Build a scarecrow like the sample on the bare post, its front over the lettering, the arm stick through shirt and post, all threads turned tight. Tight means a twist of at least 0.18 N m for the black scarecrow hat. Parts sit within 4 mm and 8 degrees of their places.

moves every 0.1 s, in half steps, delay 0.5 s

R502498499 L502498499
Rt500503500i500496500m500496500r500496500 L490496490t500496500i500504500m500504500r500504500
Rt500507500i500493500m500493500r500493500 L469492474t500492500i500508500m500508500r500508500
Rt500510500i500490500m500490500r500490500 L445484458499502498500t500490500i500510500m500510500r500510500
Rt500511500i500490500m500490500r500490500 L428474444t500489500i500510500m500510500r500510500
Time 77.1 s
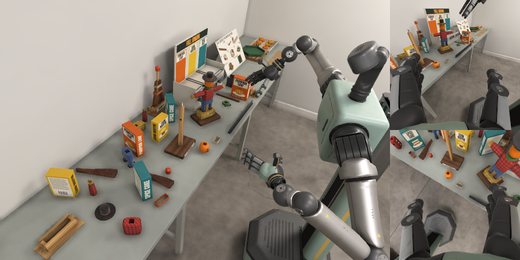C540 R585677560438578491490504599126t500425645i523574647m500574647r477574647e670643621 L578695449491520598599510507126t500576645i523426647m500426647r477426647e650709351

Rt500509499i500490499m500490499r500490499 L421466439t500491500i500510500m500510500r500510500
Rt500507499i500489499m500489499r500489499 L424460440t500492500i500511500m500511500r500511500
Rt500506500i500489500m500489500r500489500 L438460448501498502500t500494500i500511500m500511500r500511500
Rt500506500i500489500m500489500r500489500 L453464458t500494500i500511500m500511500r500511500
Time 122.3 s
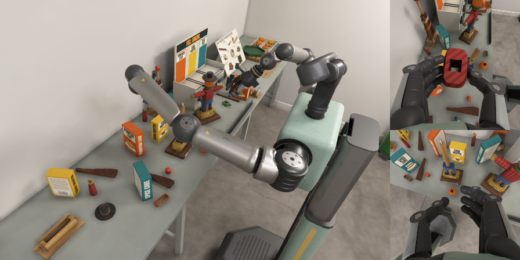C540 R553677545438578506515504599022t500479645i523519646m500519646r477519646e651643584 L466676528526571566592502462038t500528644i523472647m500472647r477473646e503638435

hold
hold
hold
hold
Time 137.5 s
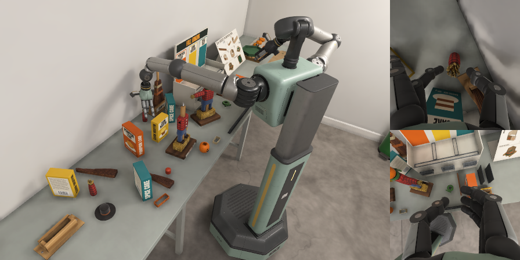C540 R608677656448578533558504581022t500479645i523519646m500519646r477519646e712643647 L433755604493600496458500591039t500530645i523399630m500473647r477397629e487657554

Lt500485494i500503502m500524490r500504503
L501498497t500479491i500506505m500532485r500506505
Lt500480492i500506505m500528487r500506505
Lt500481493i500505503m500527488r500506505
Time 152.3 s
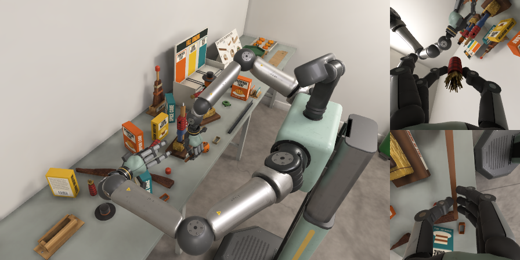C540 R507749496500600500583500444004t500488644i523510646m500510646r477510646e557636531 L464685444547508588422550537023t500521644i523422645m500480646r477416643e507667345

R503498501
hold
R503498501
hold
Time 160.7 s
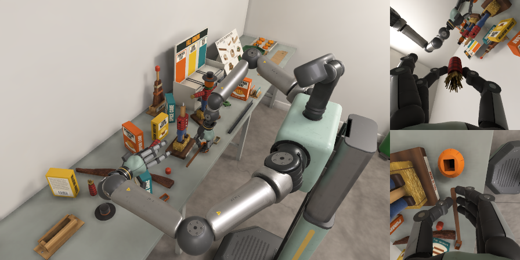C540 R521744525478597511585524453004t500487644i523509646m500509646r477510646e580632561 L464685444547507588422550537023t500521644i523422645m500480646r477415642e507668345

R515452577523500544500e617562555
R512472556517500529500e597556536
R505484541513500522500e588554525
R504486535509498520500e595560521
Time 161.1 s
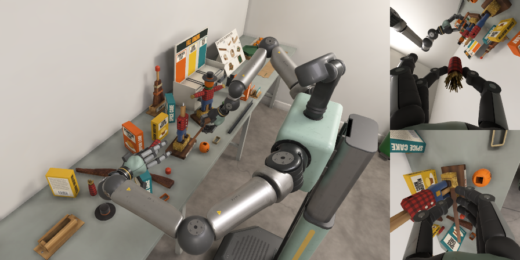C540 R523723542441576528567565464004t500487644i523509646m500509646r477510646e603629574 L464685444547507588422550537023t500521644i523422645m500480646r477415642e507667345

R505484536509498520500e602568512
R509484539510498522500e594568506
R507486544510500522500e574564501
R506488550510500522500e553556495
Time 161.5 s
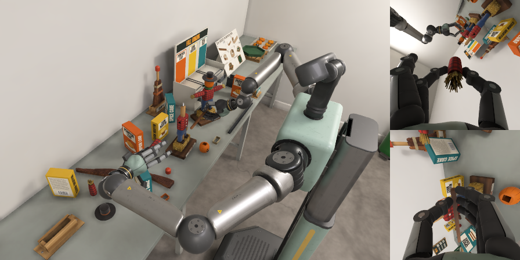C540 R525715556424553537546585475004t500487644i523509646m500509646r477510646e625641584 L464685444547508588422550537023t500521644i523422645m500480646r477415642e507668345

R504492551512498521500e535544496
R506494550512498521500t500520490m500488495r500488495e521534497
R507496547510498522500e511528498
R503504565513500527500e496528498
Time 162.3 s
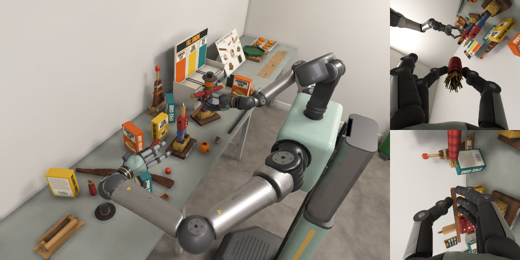C540 R527711576412523542520597488004t500487644i523509646m500509646r477510646e651662584 L464685444547508588422550537023t500521644i523422645m500480646r477414642e507667345

R486516504
hold
hold
hold
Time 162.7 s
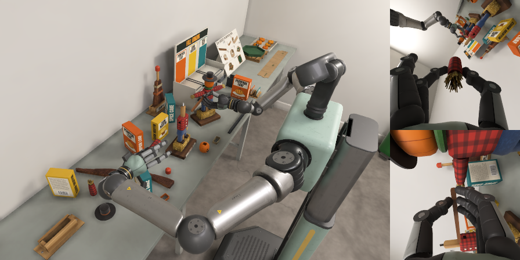C540 R522719592409502542501600499004t500487644i523509646m500509646r477510646e645672584 L464685444547508588422550537023t500521644i523422645m500480646r477414642e507668345

hold
hold
hold
hold
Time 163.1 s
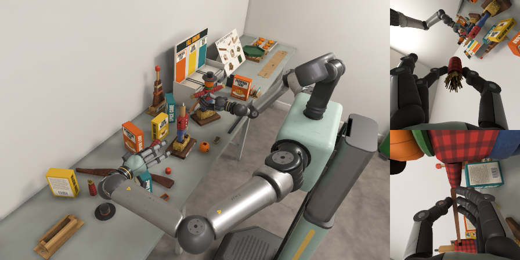C540 R522720592409502542501600499004t500487644i523509646m500509646r477510646e642674584 L464685444547508588422550537023t500521644i523422645m500480646r477414642e507667345

hold
R496502489499502503500
R487506478
R485506474498502501500
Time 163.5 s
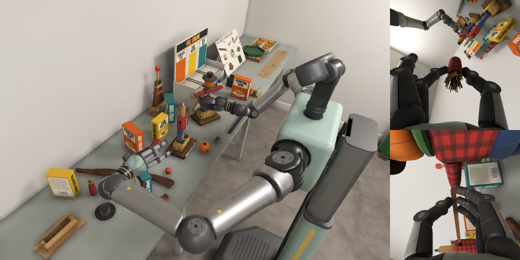C540 R521720592409502542501600498004t500487644i523509646m500509646r477510646e642673584 L464685444547508588422550537023t500521644i523422645m500480646r477414642e507667345

R486500476
R492498479
R494498482
R495498484
R495498487
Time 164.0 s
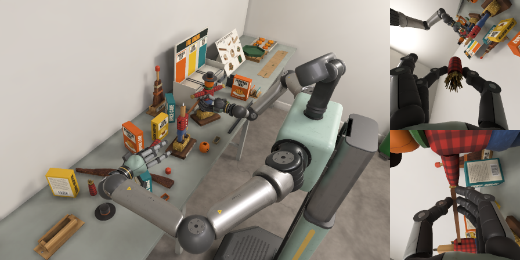C540 R519721589410501543500600498004t500487644i523509646m500509646r477510646e638676584 L464685444547508588422550537023t500521644i523422645m500480646r477414642e507667345

R498498492
hold
hold
hold
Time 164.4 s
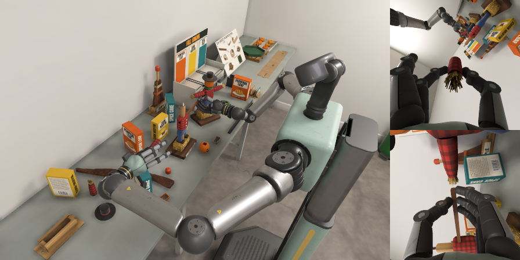C540 R517721584410501544500600497004t500487644i523509646m500509646r477510646e635678583 L464685444547508588422550537023t500521644i523422645m500480646r477414642e507667345

R502500499
hold
hold
hold
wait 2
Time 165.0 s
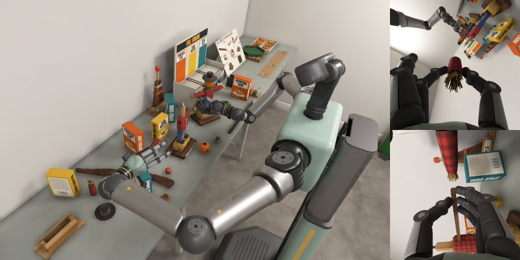C540 R516721583410501543500600497004t500487644i523509646m500509646r477510646e634678583 L464685444547508588422550537023t500521644i523422645m500480646r477414642e507667345

R502498499
Rt500519491m500488494r500488494
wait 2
R497498488
R490498476
R486498469
R484498465
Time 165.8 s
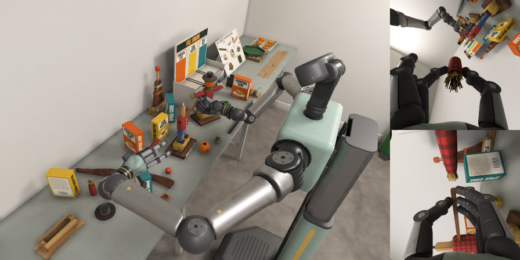C540 R516721583410501543500600498004t500487644i523509646m500509646r477509646e634678583 L464685444547508588422550537023t500521644i523422645m500480646r477414642e507667345

R483498459e462512494
R480498454500500500500
R480498454e465528488
R479498452e473536486
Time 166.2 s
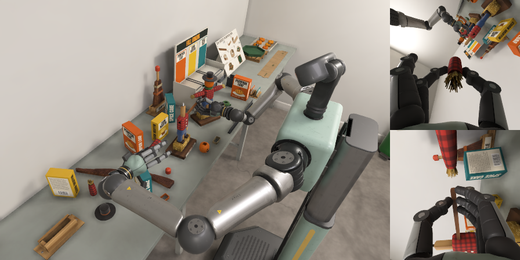C540 R514721579410501543500600498004t500487644i523509646m500509646r477509646e631680583 L464685444547508588422550537023t500521644i523422645m500480646r477414642e507667345

R479498452
R480498454e468534481
R480498454e475540480
R482498457e481540479
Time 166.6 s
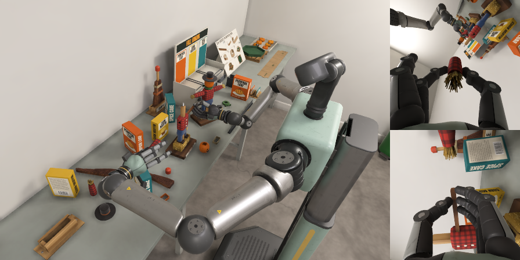C540 R509721569410502544501600498004t500487644i523509646m500509646r477509646e624684581 L464685444547508588422550537023t500521644i523422645m500480646r477414642e507667345

R489498474e487526485
hold
hold
hold
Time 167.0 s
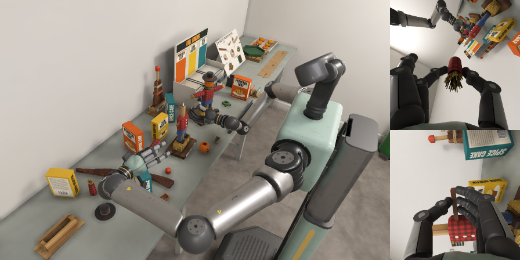C540 R505721560410502543501600498004t500487644i523509646m500509646r477509646e618692577 L464685444547508588422550537023t500521644i523422645m500480646r477413642e507667345

hold
L509512527
L516526555
L522542582
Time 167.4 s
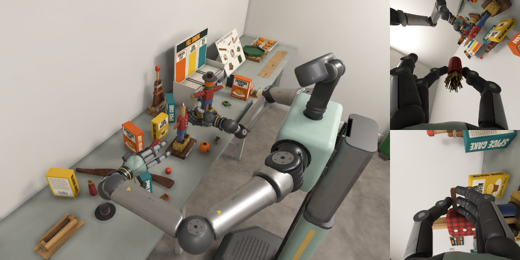C540 R503721556410502543501600498004t500487644i523509646m500509646r477509646e616695575 L464685444547508588422550537023t500521644i523422645m500480646r477413642e507667345

L524552597
L526558605
L527560607
L528560604
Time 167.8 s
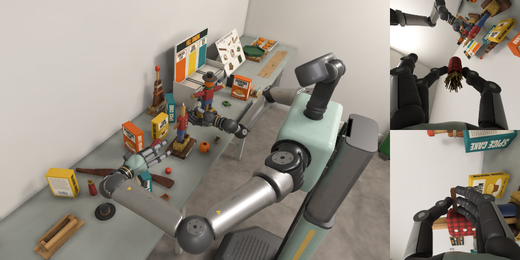C540 R503721556410502543501600498004t500487644i523509646m500509646r477509646e616695575 L465688449547508588422550537023t500521644i523422645m500480646r477413642e506670347

L530558603500500500500
L530556603
L529550601
L529538585
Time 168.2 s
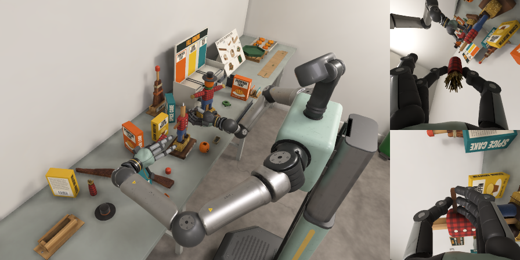C540 R503721556410502543501600498004t500487644i523509646m500509646r477509646e616695575 L469700472547507588422550538023t500521644i523422645m500480646r477413642e502681359

L524522565
L515508533
hold
hold
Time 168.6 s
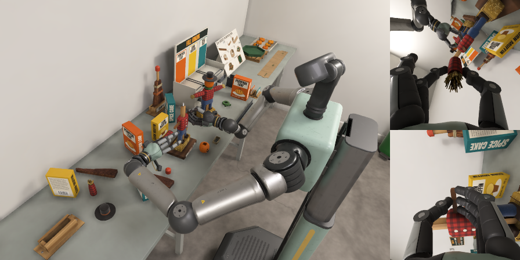C540 R503721556410502543501600498004t500487644i523509646m500509646r477509645e616695575 L476714497548507588422550538023t500521644i523422645m500480646r477413642e499689375

hold
hold
hold
hold
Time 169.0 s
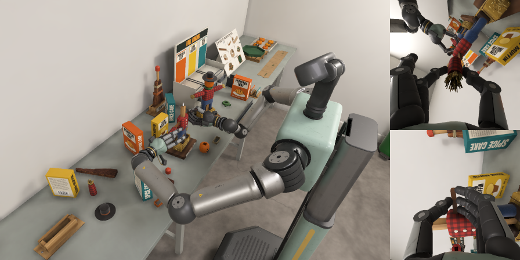C540 R503721556410502543501600498004t500487644i523509646m500509646r477509645e616695575 L478716504547507588422550538023t500521644i523422645m500480646r477413642e499692381

hold
L501498497
L500498496
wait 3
L494508513496506500500
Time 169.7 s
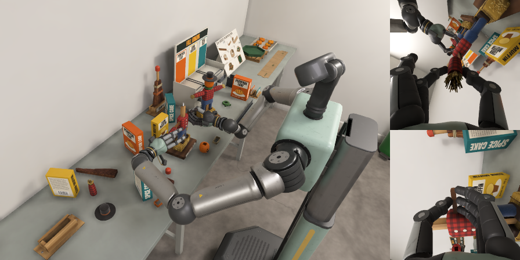C540 R503721556410502543501600498004t500487644i523509646m500509646r477509645e616695575 L478716503547507588422550538023t500521644i523422645m500480646r477413642e499692381

L486516527493510500500
L492508530
L507502524
L513498518
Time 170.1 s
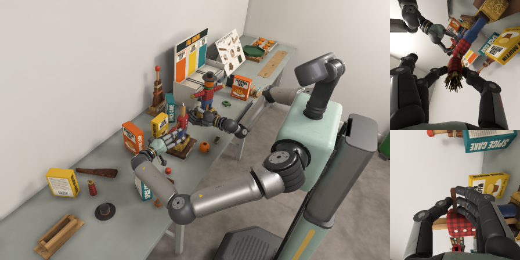C540 R503721556410502543501600498004t500487644i523509646m500509646r477509645e616695575 L477716503547507588422550538023t500521644i523422645m500480646r477413642e499692381

L512498514
L508498509
hold
L502498499
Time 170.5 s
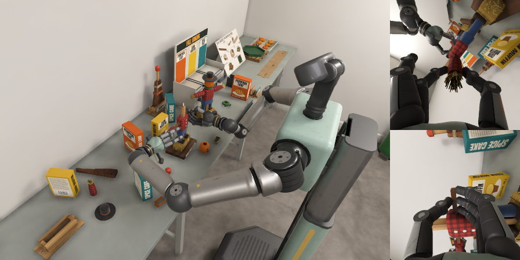C540 R503721557410502543501600497004t500487644i523509646m500509646r477509645e616695575 L476719509551510586424552539023t500521644i523422645m500480646r477413642e496689390

hold
hold
hold
Rt500510496i500494498m500494498r500494498 L512498516
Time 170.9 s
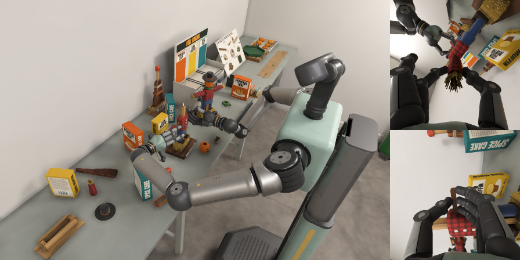C540 R503721557410502543501600498004t500487644i523509646m500509646r477509645e616695575 L477718511551510586424552539023t500521644i523422645m500480646r477413642e496689392

Rt500499500i500499500m500499500r500499500 L520500535
Ri500501500m500501500r500501500 L525500543
L520500539
Rt500500499i500501500m500501500r500501500 L517498529
Ri500502500m500501500r500501500 L513496518
Rt500497500i500504500m500504500r500504500 L507498508
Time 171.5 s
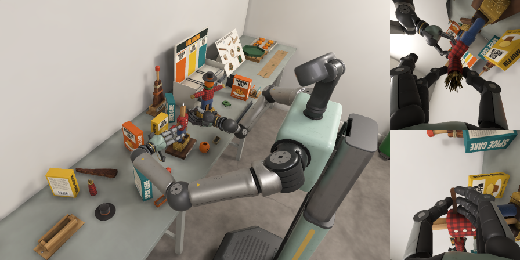C540 R503721556410502543501600498005t500487644i523509646m500509646r477510646e616695575 L478718513551510586424552539023t500521644i523422645m500480646r477413642e496690394

Rt500497500 L503498501
Ri500502500m500502500r500502500
Rt500499500
Rt500501500
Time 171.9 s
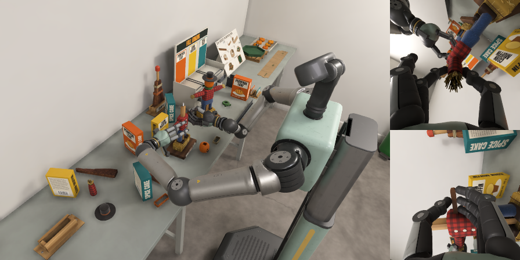C540 R503721557410502543500600497008t500485644i523510646m500511646r477511646e616695575 L482719521551510586424552539023t500521644i523422645m500480646r477413642e497691399

L504498502
L505498504
hold
L505498501
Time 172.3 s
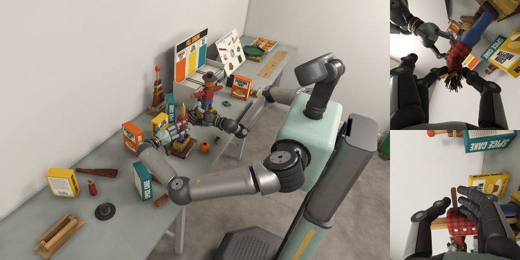C540 R503721556410502543500600497014t500482644i523514646m500514646r477514646e616695575 L482719522551510586424552539023t500521644i523422645m500480646r477413642e497691399

hold
Rr500500499
Lt500489496m500516495
Rt500495501i500507500m500506500r500507500 L504496500t500496499m500506499r500499500
R501496495m500507500r500509500 Lt500501500m500499500
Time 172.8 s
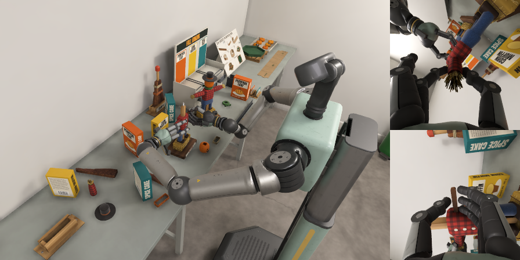C540 R503721557410502543501600498013t500483644i523514646m500514646r477514646e616695575 L483719522551510586424552539023t500521644i523422645m500480646r477413642e497691399

Rt500494501i500507500r500510501
Rr500509501 L503496501t500501500
R501498497m500502500 Lt500501500m500500499
Rr500505501 Lt500503500m500498500
Rr500504502 Lt500508500i500492496m500493500r500495497
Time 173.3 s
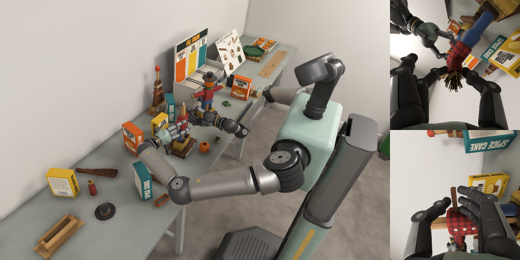C540 R503721557410501543500600498019t500481644i523518646m500517646r477517645e616695575 L483719522551510586424552539025t500522645i523422645m500479647r477413642e497691399

Rr500503502 Lt500511500i500484491m500489500r500490493
Rr500501501 Li500483490m500491500r500490493
R505498497r500500501 L501498495i500484490r500490492
R524500486r500499500e520518495 L489496477i500490492r500495496
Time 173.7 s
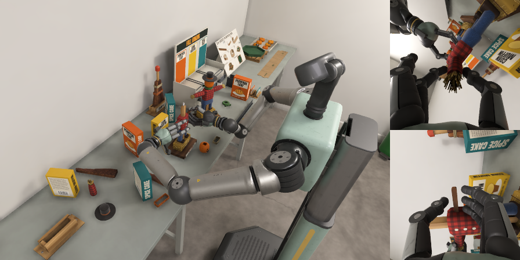C540 R503721556410502543500600498026t500477645i523521646m500521646r477524646e616695575 L483718523551510586424552539028t500524645i523422645m500477646r477413641e497691400

R546500483r500498500e543534491 L475492452t500501500i500493494r500496496
R554500513500502500500e561516502 L467480438i500496496r500497497
R552500553499504503500r500497499 L465462435r500497497
R552500581499502503500 L462438434i500498499r500497498
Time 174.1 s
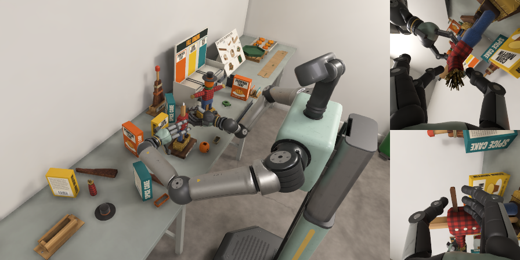C540 R504721556410502543501600498026t500477645i523521646m500521646r477525647e617695575 L483718523551510586424552539048t500533645i523405635m500468646r477403634e497691399

R552502585 L463422432
R548498574502498499500 L462414430r500496496
R537494552 L463414432r500498498
R521494527500498500500 L469428442
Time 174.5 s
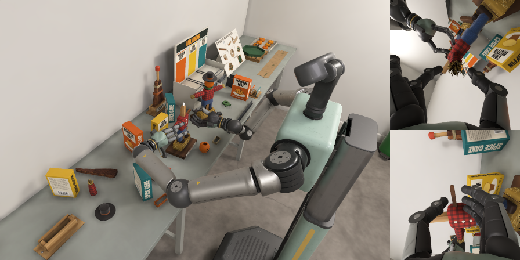C540 R512721558410502544501600497026t500477645i523521646m500521646r477524647e629698576 L477716513551510586424552539049t500534645i523399630m500467646r477401633e496688391

L477448456
L489472477
hold
hold
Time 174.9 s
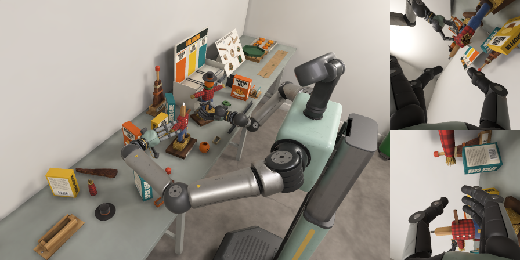C540 R523721576410501544500600498026t500477645i523521646m500521646r477522646e643687580 L468697496550510586424552539049t500534645i523397629m500467646r477398630e494678381

hold
hold
hold
R501498497
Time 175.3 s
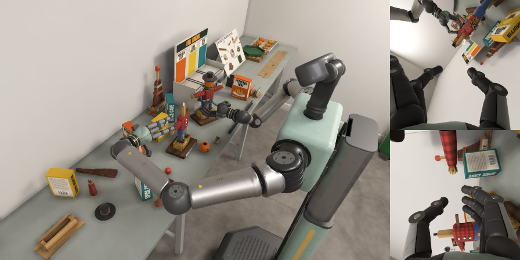C540 R523721577410501543500600497026t500477645i523521646m500521646r477522646e645686580 L464690490551510586424552539049t500534645i523397629m500467646r477398629e493674378

hold
R501498497
hold
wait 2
Rt500497501i500504502m500503501r500504501
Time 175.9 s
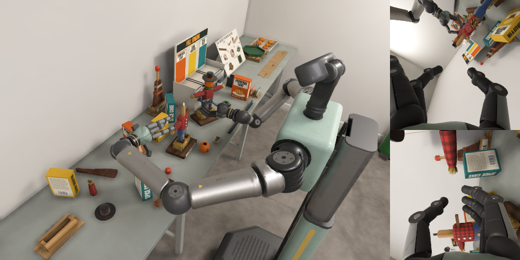C540 R523721577410501544500600497026t500477645i523521646m500521646r477522646e645686580 L464690490551510586424552539049t500534645i523397629m500467646r477398629e493674378

Rt500484504i500519504m500515504r500517503
Rt500469505i500546501m500533504r500545501
Rt500455501i500568487m500541501r500568488
Rt500460497i500556484m500540497r500563481
Rt500472495i500535485
Ri500516490
Rt500492497i500508494m500504498r500506495
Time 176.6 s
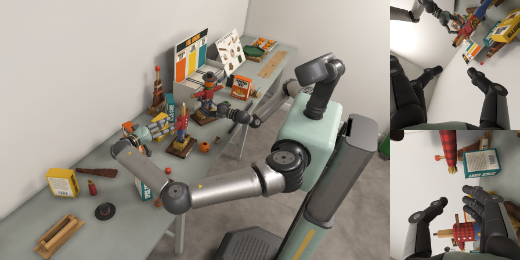C540 R523721577410501544500600497040t500471647i523531649m500529649r477531649e645686580 L464690490551510586424552539049t500534645i523397629m500467646r477398629e493674378

Rt500496498i500507494r500504497
R511498507509494492500t500501499i500506496m500497499
R530496524526486478500t500506500m500493500
R559494542537480465500t500509500m500490500
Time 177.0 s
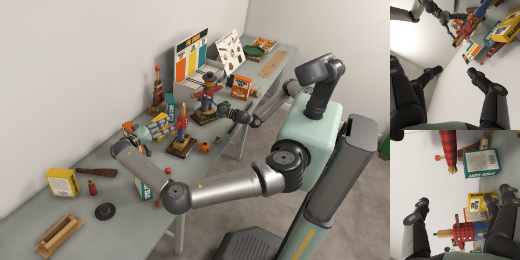C540 R523721577410501544500600497125t500430647i523593636m500572648r477598633e645686580 L464690490551510586424552539049t500534645i523397629m500467646r477398629e493674378

R588496555543478454500t500510500m500490500
R604502564541480451500t500509499m500490499
R606506571537482453500t500508500m500489500
R599512575531486454500t500506500m500489500
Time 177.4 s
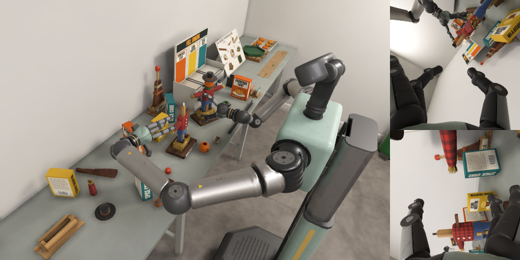C540 R525721578409503541505600503126t500427645i523602629m500572647r477601630e650681581 L464690490551510586424552539049t500534645i523397629m500467646r477398629e493674378

R594520582526490453500t500506500m500489500 L499500498
R582524586521494453500t500507499m500490500e541474471
R574528596519496452500t500507499m500495500
R564534602514500453500t500508499m500496500
